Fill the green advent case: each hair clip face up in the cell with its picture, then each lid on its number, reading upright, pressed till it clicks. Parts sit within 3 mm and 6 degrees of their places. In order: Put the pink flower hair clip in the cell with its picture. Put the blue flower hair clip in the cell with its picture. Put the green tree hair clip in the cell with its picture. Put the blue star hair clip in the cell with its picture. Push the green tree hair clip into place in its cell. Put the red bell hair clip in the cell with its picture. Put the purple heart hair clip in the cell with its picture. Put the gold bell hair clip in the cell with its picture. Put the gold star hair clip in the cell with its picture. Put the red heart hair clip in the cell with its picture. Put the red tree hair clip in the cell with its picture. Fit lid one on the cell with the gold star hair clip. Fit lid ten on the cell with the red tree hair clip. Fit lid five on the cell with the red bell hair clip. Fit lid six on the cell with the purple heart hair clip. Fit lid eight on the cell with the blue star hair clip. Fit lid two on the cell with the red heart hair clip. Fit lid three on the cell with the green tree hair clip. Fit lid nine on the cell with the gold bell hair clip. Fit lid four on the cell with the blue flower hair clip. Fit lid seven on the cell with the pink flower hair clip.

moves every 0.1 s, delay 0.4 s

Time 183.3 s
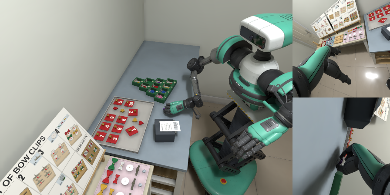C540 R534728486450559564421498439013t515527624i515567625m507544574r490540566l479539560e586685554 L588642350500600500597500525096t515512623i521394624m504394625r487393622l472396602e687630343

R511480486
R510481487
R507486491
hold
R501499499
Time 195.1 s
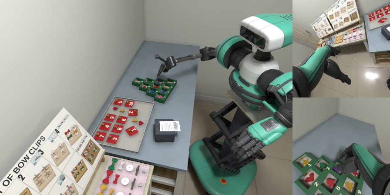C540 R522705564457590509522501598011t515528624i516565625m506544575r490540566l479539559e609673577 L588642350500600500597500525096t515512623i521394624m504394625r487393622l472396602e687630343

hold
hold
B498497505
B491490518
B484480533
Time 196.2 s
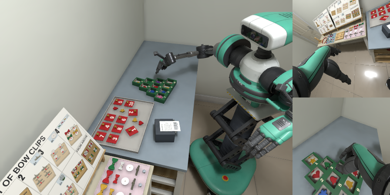C540 R518699561457590506514500599011t515528624i516565625m506544575r490540566l479539559e602671582 L601642353500600500595500533096t515512623i521394624m504394625r487393622l472396602e700630355

hold
hold
hold
hold
hold
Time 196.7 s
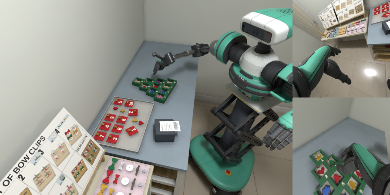C540 R513699558456590501504500600011t515528624i516565625m506544575r490540566l479539559e596671587 L617642359500600500591500542096t515512623i521394624m504394625r487393622l472396602e716630371

hold
R500495499
R500490500
R500482501
R500477500e493483506
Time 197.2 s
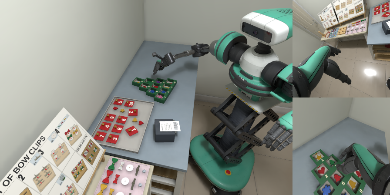C540 R513699558456590501504500600011t515528624i516565625m506544575r490540566l479539559e596671587 L617642359500600500591500542096t515512623i521394624m504394625r487393622l472396602e716630371

R500479499e492477508
R500486499e495481507
R500494500e498491503
hold
hold
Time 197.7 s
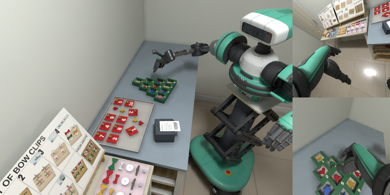C540 R513693558456590501504500600011t515528624i516565625m506544575r490540566l479539559e594668588 L617642359500600500591500542096t515512623i521394624m504394625r487393622l472396602e715630370

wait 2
R501500500500499499500
R505501500500497497500
R510502500500495495500
R515502500500492492500e510498506
R519502499501489490500e512495508
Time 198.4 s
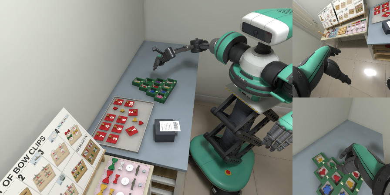C540 R513689557457590501504500600011t515528624i516565625m506544575r490540566l479539559e593662589 L617642359500600500591500542096t515512623i521394624m504394625r487393622l472396602e715629370

R523502499502486488500e515494509
R526501500502485487500e517494509
R527499501502484486500e517492509
R527498500503484487500e516491508
R525497500504485488500e514488508
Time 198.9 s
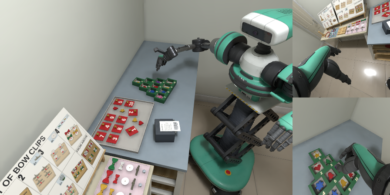C540 R519690557467594497492500600011t515528624i516565625m506544575r490540566l479539559e597662592 L617642359500600500591500542096t515512623i521394624m504394625r487393622l472396602e715630370

R522496500504486489500e512488507
R518496500504488491500e509491505
R513497500503491494500e507492504
R508499500501495496500e504495502
R503499500
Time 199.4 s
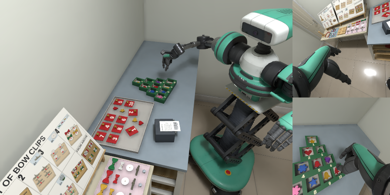C540 R534690557489599496464500593011t515528624i516565625m506544575r490540566l479539559e606658596 L617642359500600500591500542096t515512623i521394624m504394625r487393622l472396602e715630370

hold
hold
R496500501500500501500
R491500504499500503500
R482500507497500506500
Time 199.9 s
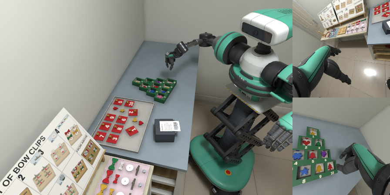C540 R541689557500600500452500588011t515528624i516565625m506544575r490540566l479539559e609655598 L617642359500600500591500542096t515512623i521394624m504394625r487393622l472396602e715630370

R474502511495500509500
R469512513494500512500
R468525514493500514500
R477538511493500515500e524513500
R488545507493500515500e528513499
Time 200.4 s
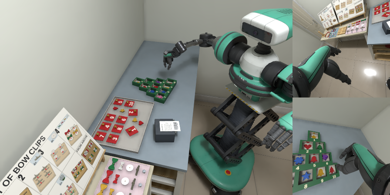C540 R535689559494600497452500588011t515528624i516565625m506544575r490540566l479539559e610655598 L617642359500600500591500542096t515512623i521394624m504394625r487393622l472396602e715630370

R497542504493500514500e529512498
R500534502495499511500e524511497
R501523501497500507500e515507498
R501514500e506503499
R501508500499500501500
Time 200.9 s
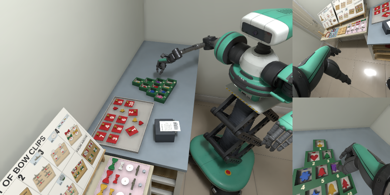C540 R522705564471594484452500588011t515528624i516565625m506544575r490540566l479539559e618661597 L617642359500600500591500542096t515512623i521394624m504394625r487393622l472396602e715630370

hold
hold
R500499500
hold
hold
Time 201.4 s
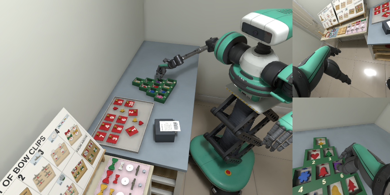C540 R522714564463591480452500587011t515528624i516565625m506544575r490540566l479539559e625664596 L617642359500600500591500542096t515512623i521394624m504394625r487393622l472396602e715630370

hold
R499499500
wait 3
R501507500
R501515499499501501500
R501519498
R501518498499501501500e499502499
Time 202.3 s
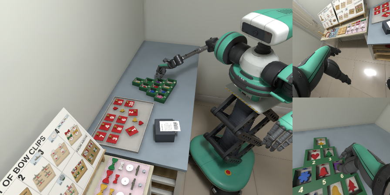C540 R522714564463591480452500587011t515528624i516565625m506544575r490540566l479539559e624664597 L617642359500600500591500542096t515512623i521394624m504394625r487393622l472396602e715630370

R501514499e498500500
R500510500
R500507500
Ri499503501
R499501501
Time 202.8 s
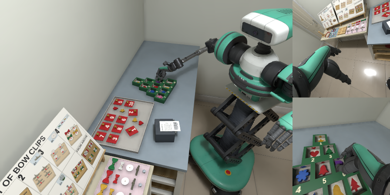C540 R522721563462590479453500588011t515528624i516565625m506544575r490540566l479539559e624665596 L617642359500600500591500542096t515512623i521394624m504394625r487393622l472396602e715629370

Ri499504501
Ri499505501
Ri499506501
hold
Ri499507501
R499502501
hold
Ri498508501
Rt500503500i499502501
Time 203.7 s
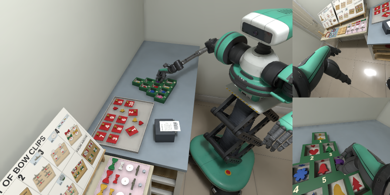C540 R522724563462590479453500588010t515528624i515563625m506544574r490540566l479539559e624665596 L617642359500600500591500542096t515512623i521394624m504394625r487393622l472396602e715630370

Rt500505500i500498501
Rt500505500i500497501
Rt500505500i501495500
R500502500t500501500i501494500
Rt500504499i501496499
Rt500508498i501493498m500500497r500500498l500500498
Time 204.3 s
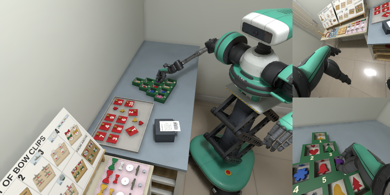C540 R522724563462590479453500588008t515530625i515562625m506544574r490540566l479539559e624666596 L617642359500600500591500542096t515512623i521394624m504394625r487393622l472396602e715630370

Rt500508498i501493497r500500497
Rm500500497l500500497
Rm500500497r500500497
Rm500500497r500500497l501501498
hold
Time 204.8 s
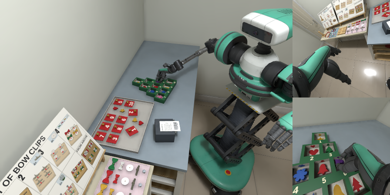C540 R522724563462590479453500588006t516531625i516560626m506544573r490540565l479539558e624666596 L617642359500600500591500542096t515512623i521394624m504394625r487393622l472396602e715630370

Rm500500497r500501498l500501498
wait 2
R500501500
R500500500
R500498500
R500494500t500506498i501493498r500501499
R500490500i501494498
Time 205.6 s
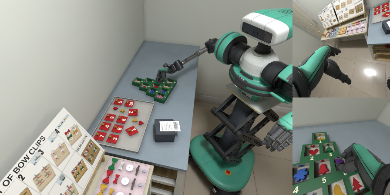C540 R522724563462590479453500588006t516531625i516561626m506544567r490541560l479540554e624666596 L617642359500600500591500542096t515512623i521394624m504394625r487393622l472396602e715630370

R500486500r499500500
R500482500m500500501l500500501
R500475500r500500501e502495502
R500469499e502494503
R500469500e501496502
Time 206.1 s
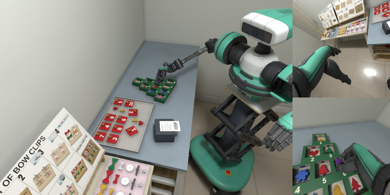C540 R522721563462590479453500588006t515531625i516560626m506544567r490542559l479540554e624665596 L617642359500600500591500542096t515512623i521394624m504394625r487393622l472396602e715630370

R500473500e501499501
R500481499e500499501
R499488500
R500495500
hold
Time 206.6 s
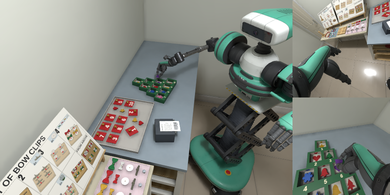C540 R522707563462590479453500588006t515531625i516561626m506544568r490542560l478540555e625664597 L617642359500600500591500542096t515512623i521394624m504394625r487393622l472396602e715629370

hold
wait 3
Re503514494
Re506529486
R500500500499500500500e507536481
Re506536478
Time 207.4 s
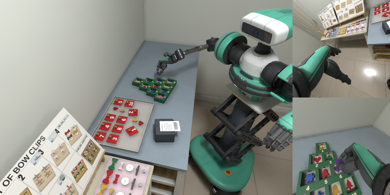C540 R522703563462590479453500588006t515531625i516561626m506544568r490542560l478540555e625664597 L617642359500600500591500542096t515512623i521394624m504394625r487393622l472396602e715630370

R500501500e505536475
R500501499e503535472
R501501499e502532471
Re501521480
hold
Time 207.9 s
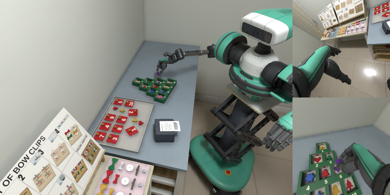C540 R522703563462590479453501588006t515531625i516561626m506544568r490542560l478540555e627677590 L617642359500600500591500542096t515512623i521394624m504394625r487393622l472396602e715630370

hold
hold
R500500500500498500500
R500500501500496500500
R500500502500493500500
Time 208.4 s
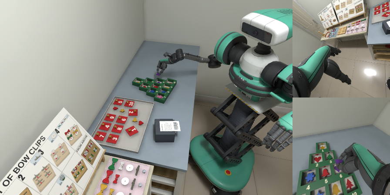C540 R522703563462590479453501588006t515531625i516561626m506544568r490542560l478540555e628689579 L617642359500600500591500542096t515512623i521394624m504394625r487393622l472396602e715630370

R500501502500489500500
R499502502500485500500
R499503502500483500500
R499502501500482500500
R500503501500481500500
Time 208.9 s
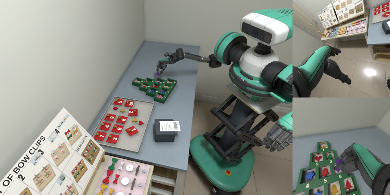C540 R522703563463590476446500584006t515531625i516561626m506544568r490542560l478540555e630689579 L617642359500600500591500542096t515512623i521394624m504394625r487393622l472396602e715630370

R499502501500481500500
R499503502500481500500e505487510
R499502501500481500500
R499502501500481501500
R499503501500481501500
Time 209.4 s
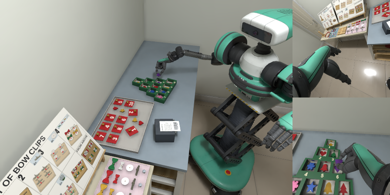C540 R522705563473590466422500563006t515531625i516561626m506544568r490542560l478540555e635685582 L617642359500600500591500542096t515512623i521394624m504394625r487393622l472396602e715630370

R499503501500481500500
R499503501500481500500
R499502501500481500500
R499503501500481500500
R499502500500481500500
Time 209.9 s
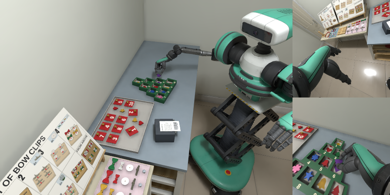C540 R522706563486590460405500533006t515531625i516561626m506544568r490542560l478540555e635679587 L617642359500600500591500542096t515512623i521394624m504394625r487393622l472396602e715629370

R499503500500481500500
R498503500499481501500
R498503500499481501500
R499502500500481500500
R499502500501481500500
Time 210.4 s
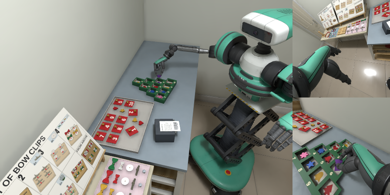C540 R522708563500591458400500498006t515531625i516561626m506544568r490542560l478540555e630676590 L617642359500600500591500542096t515512623i521394624m504394625r487393622l472396602e715630370

R499502499500481500500e480491504
R499503499500481500500
R499503499500481500500
R498503499500481500500
R498502499500481500500
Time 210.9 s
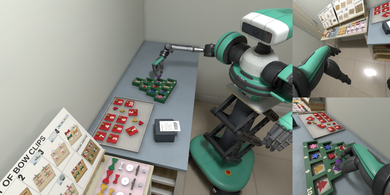C540 R522709564514591460407499464006t515531625i516561626m506544568r490542560l478540555e621674591 L617642359500600500591500542096t515512623i521394624m504394625r487393622l472396602e715630370

R499502499500481501500
R500503499500481501500
R500503499500481500500
R499502499500482500500
R499502499500482500500
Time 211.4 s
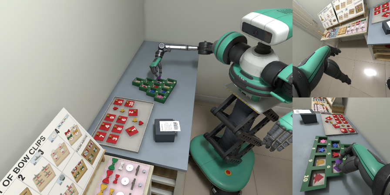C540 R522711563527591467424499434006t515531625i516561626m506544568r490542560l478540555e609669592 L617642359500600500591500542096t515512623i521394624m504394625r487393622l472396602e716629370

R499503499500481500500t500507498i500493498e475487495
R499502499499482500500t500508498m500500499l501500499
R499502500499484500500r500500499
R500501499500486500500t500507498
R500502499500488500500t500506499i501494499
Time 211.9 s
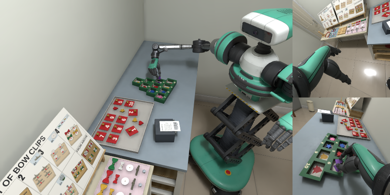C540 R522713563536591478451498413006t515531625i516561626m506544568r490542560l478540555e597664591 L617642359500600500591500542096t515512623i521394624m504394625r487393622l472396602e716629370

R500505499500492500500m500500501r500500501
R500507499l500500501
R501505500i501494498
hold
hold
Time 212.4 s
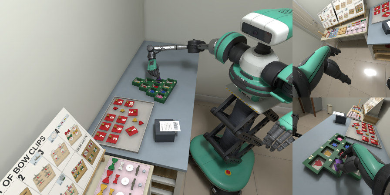C540 R522714563540591487475497403006t515531625i515561626m506544567r490542559l479540554e587662586 L617642359500600500591500542096t515512623i521394624m504394625r487393622l472396602e715630370

hold
R500504500
R499509501501500500500
R499512501
R500512501
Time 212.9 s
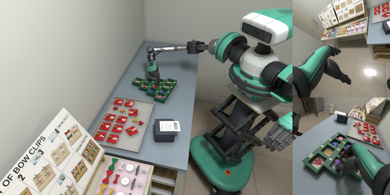C540 R522716563541591488476498403006t515531625i516560626m506544568r490542560l479540555e586663585 L617642359500600500591500542096t515512623i521394624m504394625r487393622l472396602e715630370

R500511501501500500500
R500509501
R500507500
R500505500
R500503500
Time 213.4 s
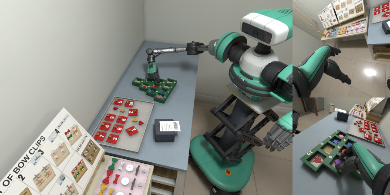C540 R522721564541591489476498403006t515531625i516560626m506544568r490542560l479540555e585665583 L617642359500600500591500542096t515512623i521394624m504394625r487393622l472396602e715630370

hold
hold
Rt501505498i501495498m500500501
Rt501502499i500499499m500500502r500500502l500500502
Rt500499499i499503499m500499505r500499505l500500503
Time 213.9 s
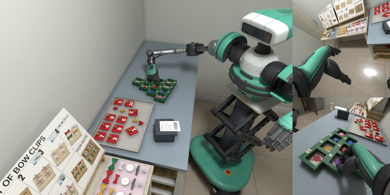C540 R521724564541591489476499403006t515531625i516560626m506544568r490542560l479540555e584666582 L617642359500600500591500542096t515512623i521394624m504394625r487393622l472396602e715630370

Rt500498500i499504500m500499505
Ri499504500r500499503l500500502
hold
R500499500t500498500i499504500
R500497500i499504501l500499501
R500493500t500497500i499505501
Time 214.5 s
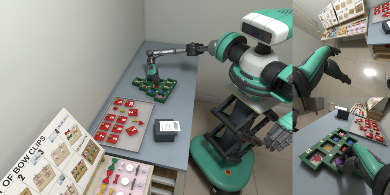C540 R521724564541591489476499403007t515530624i515562625m507543573r490541565l478540558e585667582 L617642359500600500591500542096t515512623i521394624m504394625r487393622l472396602e715630370

R500489500
R500490500i500501500l501500501
R500494500t500501500i500499500
Ri500498500
hold
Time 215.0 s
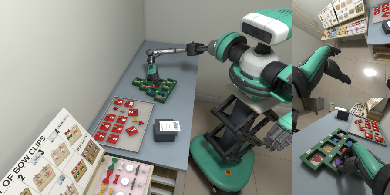C540 R521722564540591490477499403011t515528624i515566626m507543574r490540566l478539559e585666583 L617642359500600500591500542096t515512623i521394624m504394625r487393622l472396602e715630370

hold
hold
hold
R501500500
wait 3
R500497500
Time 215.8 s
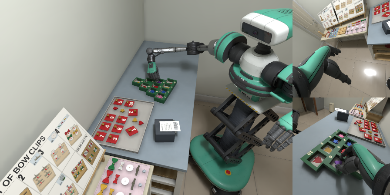C540 R521720564541591489476499403010t515529624i515565626m507543574r490540566l479539560e585665584 L617642359500600500591500542096t515512623i521394624m504394625r487393622l472396602e715630370

R500492500
R500485500
R500479500
R500476500
R500477500
R500484500
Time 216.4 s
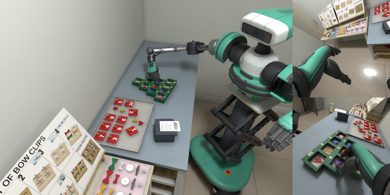C540 R522718564541591489476499403010t515529624i515565626m507543574r490540566l479539560e586664584 L617642359500600500591500542096t515512623i521394624m504394625r487393622l472396602e715630370

R500490500e499492503
R500495500e499494502
hold
hold
hold
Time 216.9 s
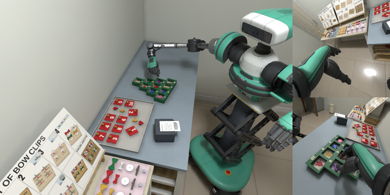C540 R522708564541591490476499403010t515529624i515565626m507543574r490540566l479539560e586660587 L617642359500600500591500542096t515512623i521394624m504394625r487393622l472396602e715630370

Re499505498
Re499513494
Re499519491
R500500499e498520489
R501501499500500499500e498515491
Re498507495
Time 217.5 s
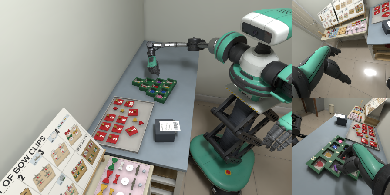C540 R522707564541591490476499403010t515529624i515565626m507543574r490540566l479539560e586659587 L617642359500600500591500542096t515512623i521394624m504394625r487393622l472396602e715630370

hold
R500499500
hold
hold
R498500496500501500500t500504500i501496500
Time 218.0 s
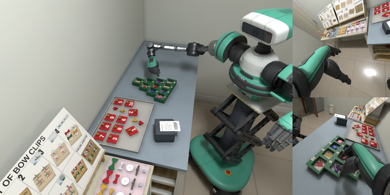C540 R522707564541591489476499403010t515529624i515565626m507543574r490540566l479539560e586667583 L617642359500600500591500542096t515512623i521394624m504394625r487393622l472396602e716629370

R496500491500503500500e502497503
R493500483500507500500t500499500i500498499e503497504
R489500475500510501500t500504499i500494498m500500499l500500499e504502502
R485501465500514501500t500501500i500499500m500500501
R483502458500516500500t500503500i500498500m499500500
R481501454500518500500t501507498i501494498m500500498r500500498l500500498e502516490
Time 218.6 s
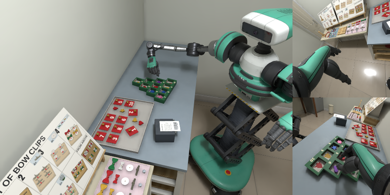C540 R521707562541591489475499403006t515531624i516562626m507543574r490540566l479539560e586667583 L617642359500600500591500542096t515512623i521394624m504394625r487393622l472396602e716629370

R480501453499519501500t501513496i502488496m500500497r500500497l500500497e501518488
R480500453499519501500t500498501i500503501m500500501r500500501l500500501
R480501453500519501500t499494502l500500502
R480501452500519501500l500500502
R480501452500519501500i499503501
